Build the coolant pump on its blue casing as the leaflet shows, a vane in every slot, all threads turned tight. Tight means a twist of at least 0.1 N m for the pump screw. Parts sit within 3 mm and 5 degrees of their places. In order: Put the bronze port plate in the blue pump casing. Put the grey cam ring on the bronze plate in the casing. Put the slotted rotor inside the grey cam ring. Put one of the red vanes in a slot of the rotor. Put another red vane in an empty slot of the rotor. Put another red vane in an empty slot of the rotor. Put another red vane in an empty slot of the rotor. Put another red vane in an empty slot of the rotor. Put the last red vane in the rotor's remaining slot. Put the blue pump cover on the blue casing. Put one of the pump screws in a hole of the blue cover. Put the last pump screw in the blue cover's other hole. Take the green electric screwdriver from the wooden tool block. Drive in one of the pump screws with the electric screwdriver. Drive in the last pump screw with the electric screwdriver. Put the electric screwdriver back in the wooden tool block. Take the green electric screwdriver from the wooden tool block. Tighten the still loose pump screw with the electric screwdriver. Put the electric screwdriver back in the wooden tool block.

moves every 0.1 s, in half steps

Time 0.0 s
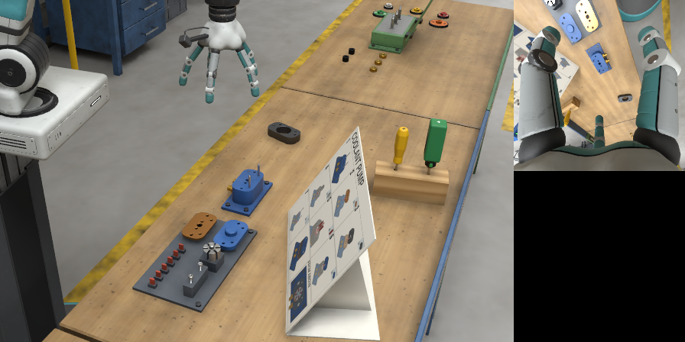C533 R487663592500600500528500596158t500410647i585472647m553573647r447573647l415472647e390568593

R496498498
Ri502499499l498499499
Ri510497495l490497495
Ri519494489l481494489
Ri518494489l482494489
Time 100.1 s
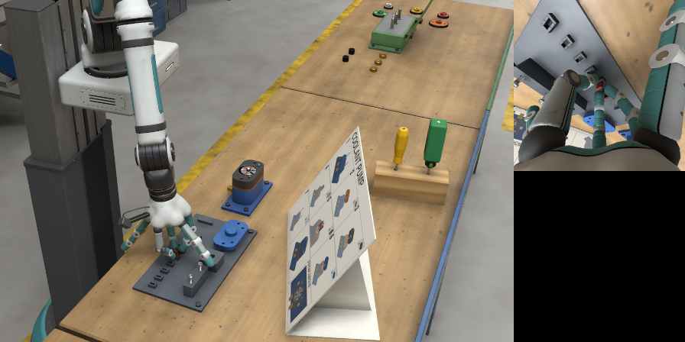C533 R461745539513599495541500591017t500484646i611464631m510513646r490513646l388463629e435593588

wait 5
Rt500503500m498498500r502498500
Rt500505500m497497500r503497500
Rt500505500
Rt500504500m497496500r503496500
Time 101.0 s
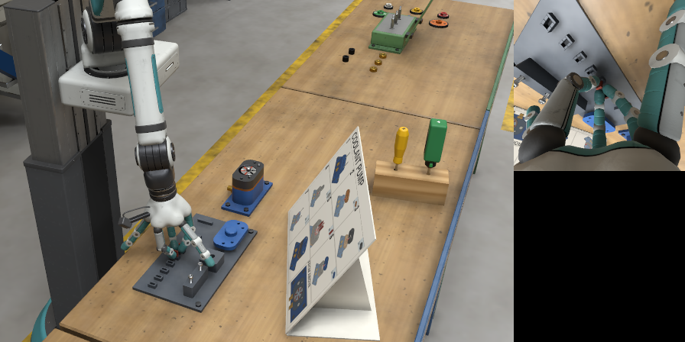C533 R461745540513599495541500591010t500488647i611464631m508511646r492511646l388463629e435593588

Rt500502499m499499499r501498499
Rt500505497i499500500m497496497r503496497l501500501
Rt500501500i502499498m499498500r501498500l499500500
Rt500502499i502499498m498498499r502499499l500500501
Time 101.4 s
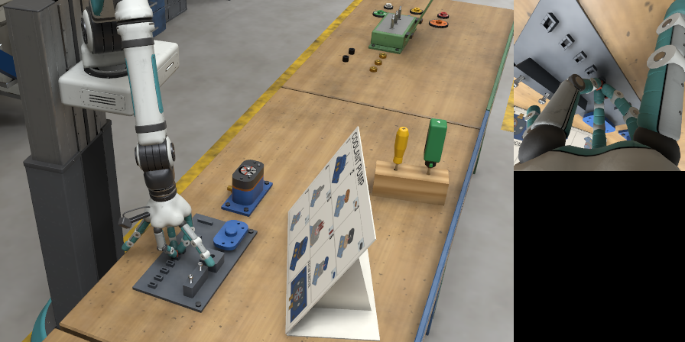C533 R461745540513599495541500591005t500491646i609464633m507509646r493509646l387463629e435593588

Rt500505498i501500499m497496498r503496498l504501504
Rt500508496i496502504m495495496r505494496l506502505
R500494500t500507496i493502506l506502505
R500486500i493502505m495494496l506502505
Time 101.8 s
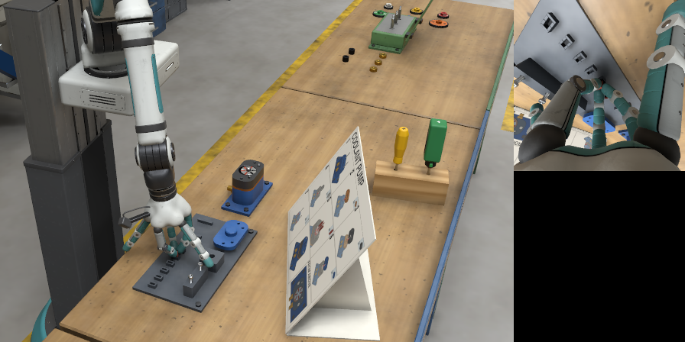C533 R461745539513599495541500591003t500492646i607465635m507508646r493508646l393465634e435593588

R499478503i494502504l506502505
R499474503i496501503m496495497l506502505
R503464508500498500500i494502504l506502504
R508452516500492500500
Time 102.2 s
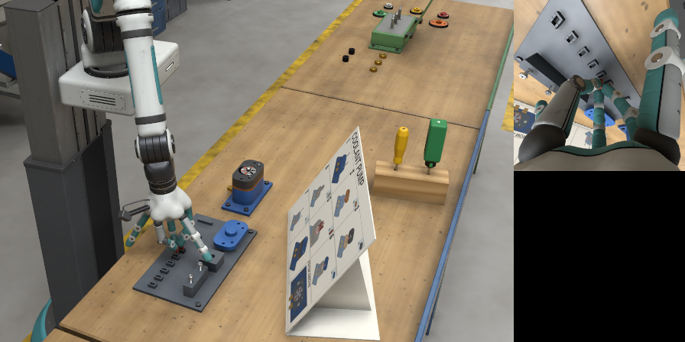C533 R462739540513599495540500592003t500492645i600467640m507508646r494508646l399467639e434589592

R521446534500488500500i497501502
R536446558500486500500t500505497i498501501r504496497l504502502
R547454572500484500500i498501501l505502503
R551464579500482500500l506502503
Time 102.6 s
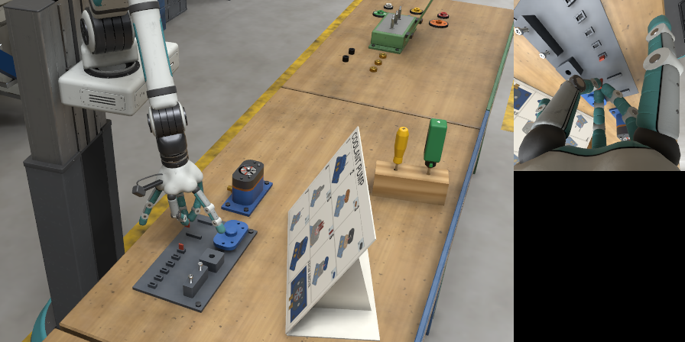C533 R469728551513599496530500595003t500492646i595469642m507508646r494508646l404469642e435581604

R554472580500482500500i498501501l505501503
R555476581500484500500
R555482581502484499500i497501501l503501501
R553486582502484499500
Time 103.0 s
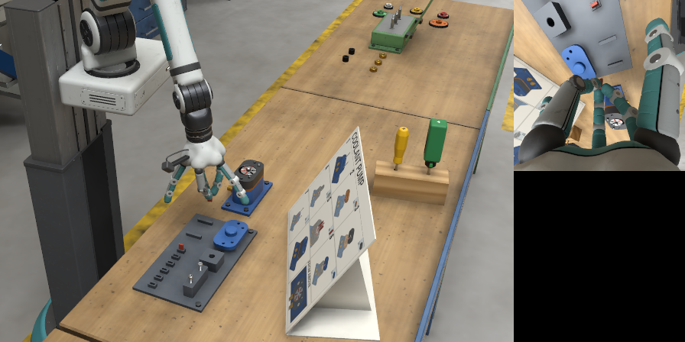C533 R481723569513599497518501598003t500492646i593470644m507508646r494508646l409470645e438576615

R553488582502484499500i497501501
R555490581502484499500
R556492583502482499500
R556494583500482500500
